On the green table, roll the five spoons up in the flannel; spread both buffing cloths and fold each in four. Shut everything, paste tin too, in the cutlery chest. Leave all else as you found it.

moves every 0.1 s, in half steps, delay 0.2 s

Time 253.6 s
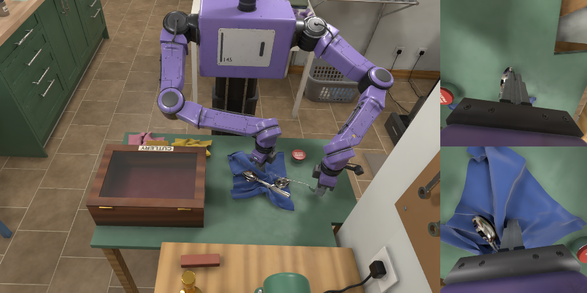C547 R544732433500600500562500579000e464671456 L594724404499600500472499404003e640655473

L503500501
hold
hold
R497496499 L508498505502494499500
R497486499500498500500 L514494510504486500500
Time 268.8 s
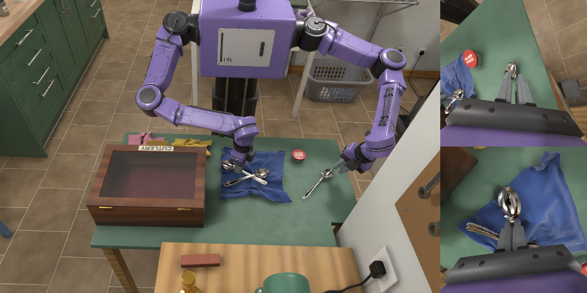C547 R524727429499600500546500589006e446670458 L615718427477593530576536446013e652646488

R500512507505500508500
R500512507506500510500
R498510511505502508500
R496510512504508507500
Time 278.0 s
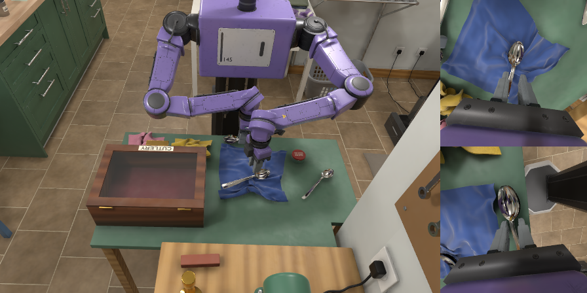C547 R529730472493600500500500600022e450675460 L537715423500600500537500407022e614651454

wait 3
R500492500 L497506499
R500484500 L496514500500502500500
R500474500 L493526500500504500500
R502466499e504484488 L489534502500508500500e490524504
R502462499 L489538502500508500500e488528503
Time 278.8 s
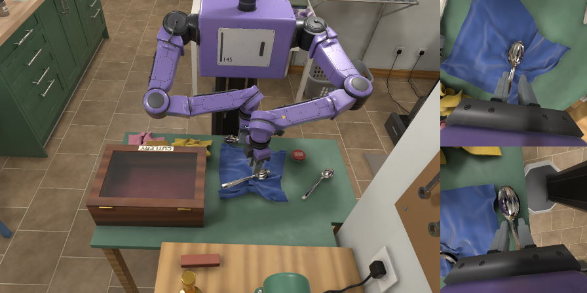C547 R529728472493600500500500600022e450674460 L536716423500600500536500407022e614652454

R500462500 L491538501498508501500
R499464498502500499500 L493534500498506501500
R496466498501500497503 L496530500498506501500
R491468496 L496528500
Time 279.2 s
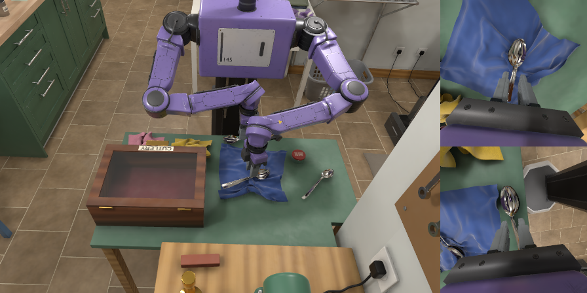C547 R529722472493600500500500600022e450671458 L535722423500600500532500405022e612656455

R484470494500500496500 L498524501
R475474490501500494500e464492506 L500522500
R469476484501500494504 L500520500
R464478485501500494500 L500516500
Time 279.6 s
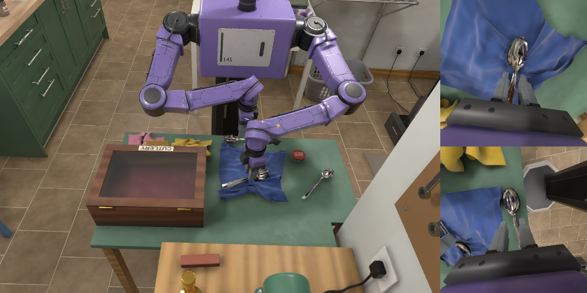C547 R527717471496600500500500600025e447668457 L535726423500600500531500405022e611658455

R464482485501500494500 L500512500
R468486487500500496500 L500508500
R475490490 L500506500
hold
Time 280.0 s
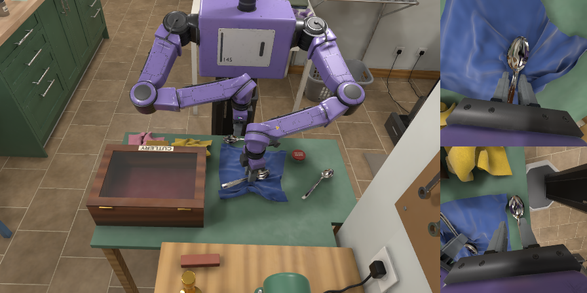C547 R522714468499600501500499600029e439667459 L535729423500600500531500405022e611659455

hold
hold
hold
L500500500500500500492
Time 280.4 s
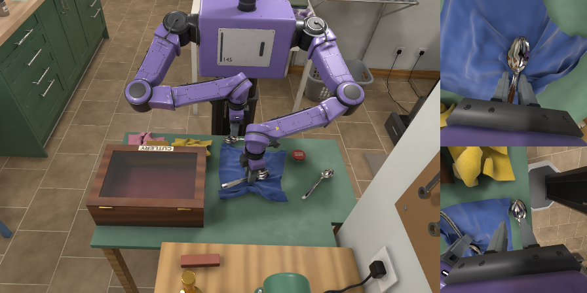C547 R520713468500600500500500600029e437666459 L535729423500600500531500405022e611659455

hold
L500500500500500500494
hold
R500500500 L500500500500500500497
hold
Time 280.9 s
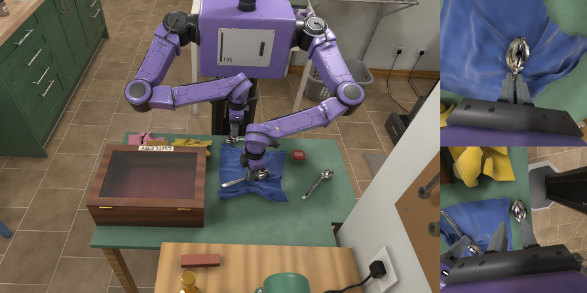C547 R520713468499600500500500600029e437666459 L534729423500600500531500405009e611659455

L500500500500500500497
hold
hold
hold
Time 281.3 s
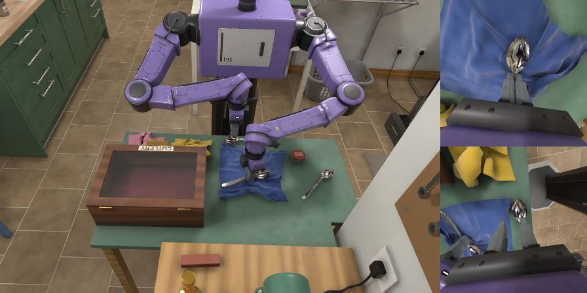C547 R520713468499600500500500600029e437666459 L534729423500600500531500405006e611659455

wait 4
L501484502e503498501
L501470502e506490498
L506456501502498499500e508484497
L511452502502496499500
L525456506502490499500
L540464508502486499500
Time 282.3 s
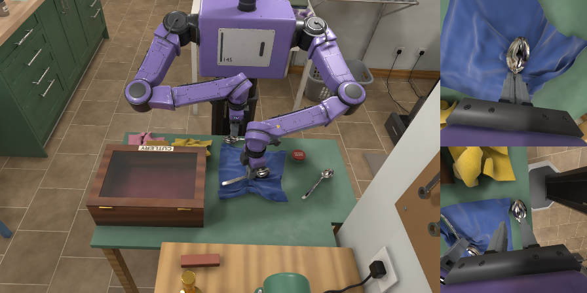C547 R520713467499600500500500600029e437666459 L535725423500600500531500405006e612657455

R500500500 L562472512500484500500
L581480515500482500500e571482530
L595484515500482500500e581486541
L602488515502482499500e583488549
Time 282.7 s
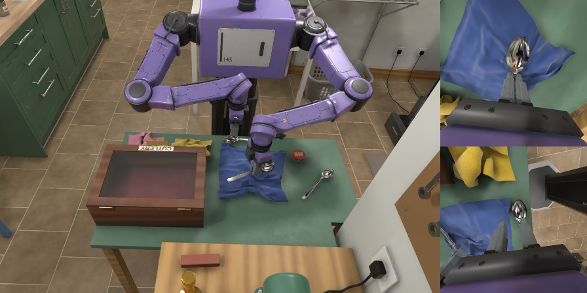C547 R520713467499600500500500600029e437666460 L542719424500600500538500407006e620653457

L604490514502482499500e581484553
L600494512502482499500e576486556
L595498511502482499500e569486556
L591500509502480499500e560486554
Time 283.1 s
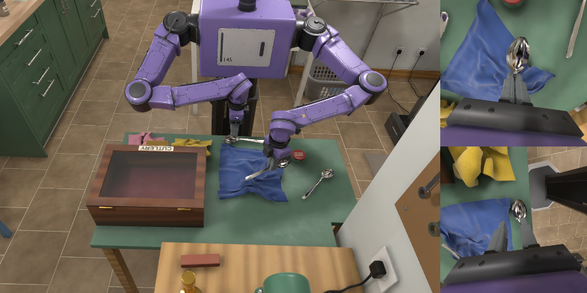C547 R520713467499600500500500600029e437666460 L557717427500600500547500412006e633651465

L587502506500480500500e553490554
L586504505500480500500
L586508505500480500500
L586510505500480500500
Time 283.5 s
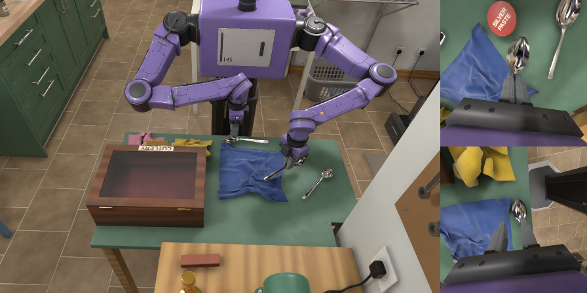C547 R520713467499600500500500600029e437666460 L572717428500600500556500417006e643649474

L580512503501480497500
L572512502501482497500
L559510500501484497500
L546510502500488500500
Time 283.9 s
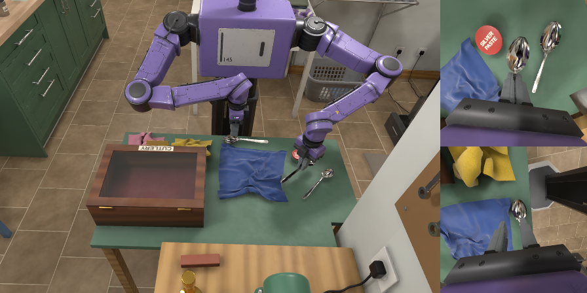C547 R520713467499600500500500600029e437666460 L585719429500600500565500424006e649647482

L529506501
hold
hold
hold
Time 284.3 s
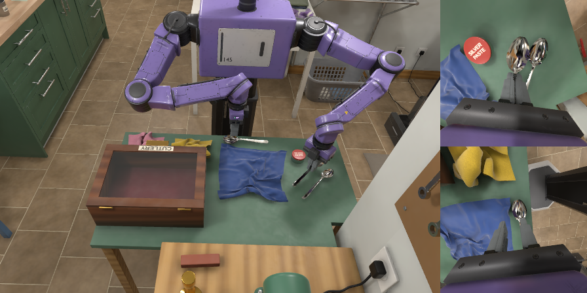C547 R520713467499600500500500600029e437666460 L592720429500600500569500428006e651646486

hold
L508500495
L515500490
L526502481e502508506
L530504476e499508503
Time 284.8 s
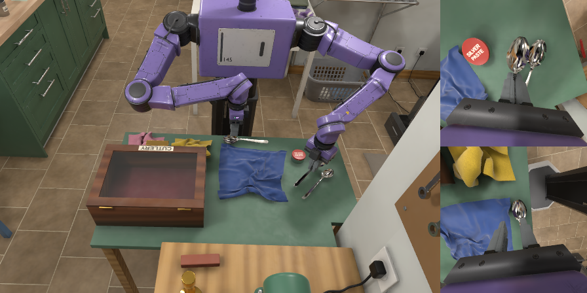C547 R520713467499600500500500600029e437666460 L593721428500600500569500428006e651646486

L533508474
L530510476
L523514481
L516516485
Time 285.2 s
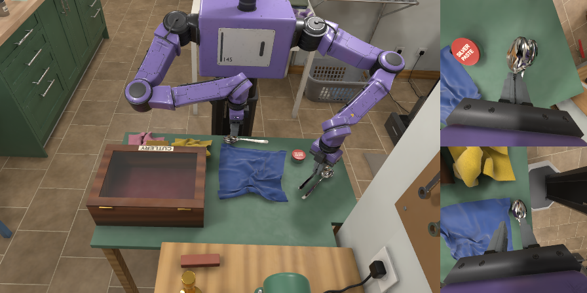C547 R520713467499600500500500600029e437666460 L598722425500600500569500428006e651647486

L511520491
L507518493
L503514498
hold
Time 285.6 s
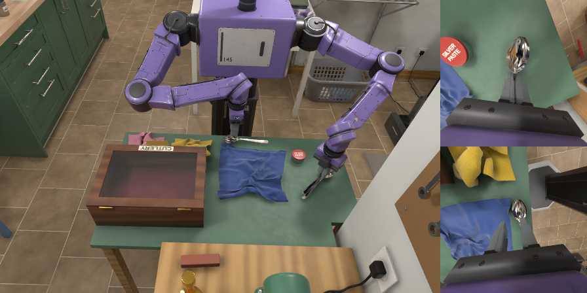C547 R520713467499600500500500600029e437666460 L600724422500600500569500428006e651648486

hold
hold
hold
L500500500
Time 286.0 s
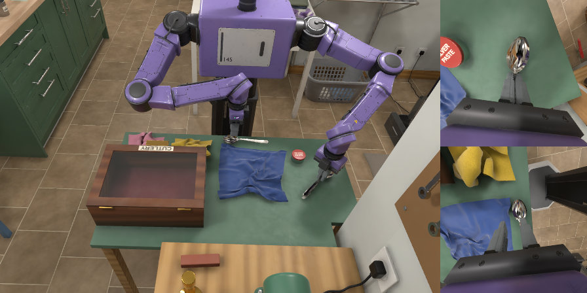C547 R520713467499600500500500600029e437666460 L601726422500600500569500428006e651648486

hold
L500504500
L500506500
L500508500
L500508500
L500508500
L500508500
